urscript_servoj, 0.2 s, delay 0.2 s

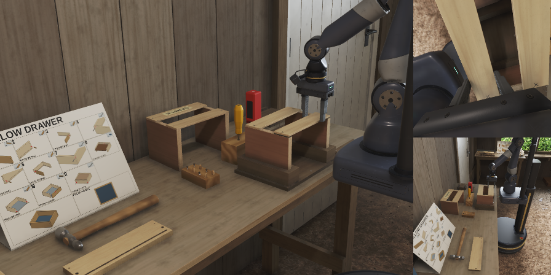R joints -20 3 126 0 52 -69, 279 79 177, 0 0 -100, 100 -3 0, 55. Torso joints 512. Base. Camera -505 1462 714, 63 -69 -36, -75 -66 -3
servoj([-0.3419, 0.0480, 2.1916, 0.0009, 0.9007, -1.2019])
rq_move(128)
set_torso([0.512])
set_base([0.000, 0.000, 0.0000])

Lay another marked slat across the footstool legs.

servoj([-0.3413, 0.0562, 2.2004, 0.0049, 0.8806, -1.2049])
rq_move(151)
